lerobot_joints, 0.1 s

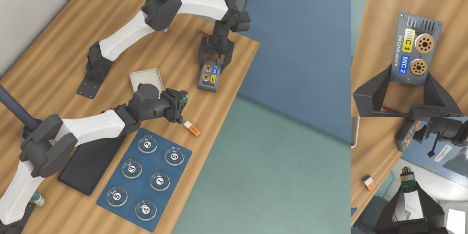R joints 60 40 87 -22 108 62, 403 259 119, 73 64 -25, -20 55 81, 31. L joints -35 49 62 74 80 61, 450 488 14, 3 -19 -98, -99 -11 -1, 75. Camera 492 -367 1147, -8 47 -88, 94 33 9
{"right_j1.pos": 59.9, "right_j2.pos": 40.4, "right_j3.pos": 86.8, "right_j4.pos": -21.8, "right_j5.pos": 108.3, "right_j6.pos": 61.6, "right_grip.pos": 41, "left_j1.pos": -34.8, "left_j2.pos": 49.0, "left_j3.pos": 62.0, "left_j4.pos": 74.1, "left_j5.pos": 79.9, "left_j6.pos": 60.9, "left_grip.pos": 100}

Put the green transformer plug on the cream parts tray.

{"right_j1.pos": 59.9, "right_j2.pos": 40.4, "right_j3.pos": 86.8, "right_j4.pos": -21.8, "right_j5.pos": 108.3, "right_j6.pos": 61.6, "right_grip.pos": 35, "left_j1.pos": -34.8, "left_j2.pos": 49.0, "left_j3.pos": 61.6, "left_j4.pos": 74.5, "left_j5.pos": 79.9, "left_j6.pos": 60.9, "left_grip.pos": 100}
